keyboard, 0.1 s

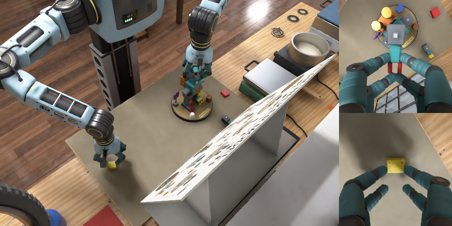R -189 889 436, 0 100 0, -100 0 -4, 26, tips 19 -21 131, 19 21 131, -19 21 131, -19 -21 131. L 107 689 655, 0 100 0, 100 0 -2, 11, tips 19 13 130, 19 -14 131, -19 -4 127, -19 5 127. Base. Camera 1796, 2 81 58, 100 -2 0

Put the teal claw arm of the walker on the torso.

L> d2 f5 s4 q8 x11
